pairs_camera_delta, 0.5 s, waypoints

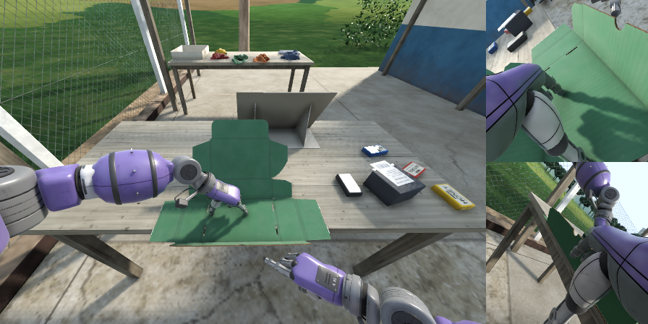R 106 286 414, -38 44 81, -78 -62 -3, 71, tips 15 -12 123, 15 104 124, 6 44 74, -10 40 66. L -46 170 548, 0 73 69, -100 1 0, 71, tips 16 12 123, 16 -104 124, 6 -44 75, -10 -40 66. Base. Head 0 43. Camera 1291, 0 -73 -68

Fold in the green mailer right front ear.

R: position x=+75 y=-12 z=+1 rotation rx=-1.3 ry=+7.5 rz=-19.8 grip=+1 thumb thumb_x=+0 thumb_y=+0 thumb_z=+0 index index_x=+0 index_y=+1 index_z=+0 middle middle_x=+0 middle_y=+0 middle_z=+1 ring ring_x=+0 ring_y=+0 ring_z=+0 | L: position x=-1 y=+6 z=+3 rotation rx=-0.4 ry=-0.2 rz=+0.2 grip=-17 thumb thumb_x=+1 thumb_y=-4 thumb_z=+0 index index_x=+1 index_y=+12 index_z=+3 middle middle_x=+0 middle_y=+0 middle_z=+0 ring ring_x=+0 ring_y=+0 ring_z=+0 | base forward=+0 left=+0 turn_left=+0.0
